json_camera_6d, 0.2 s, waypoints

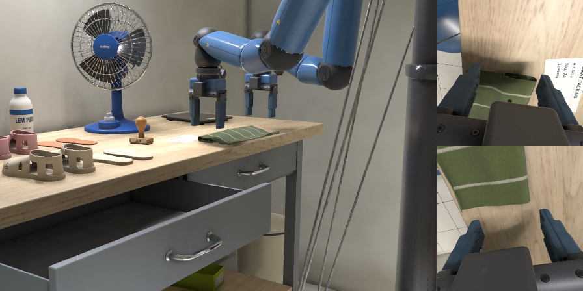R 133 -106 1851, -1 98 18, -81 -12 58, 75. L -31 -63 1602, -1 99 17, -81 -11 58, 76. Base. Camera 1124, 1 -99 -17
{"right": {"position": [0.133, -0.106, 1.851], "rotation": [-0.587, 0.139, -0.798, -0.809, -0.118, 0.575], "gripper": 0.075}, "left": {"position": [-0.031, -0.063, 1.602], "rotation": [-0.590, 0.130, -0.797, -0.808, -0.108, 0.580], "gripper": 0.076}, "base": [0.000, 0.000, 0.000]}

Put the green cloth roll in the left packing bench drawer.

{"right": {"position": [0.133, -0.106, 1.851], "rotation": [-0.587, 0.138, -0.798, -0.809, -0.118, 0.575], "gripper": 0.075}, "left": {"position": [-0.027, -0.069, 1.633], "rotation": [-0.589, 0.135, -0.797, -0.808, -0.101, 0.580], "gripper": 0.076}, "base": [0.000, 0.000, 0.000]}
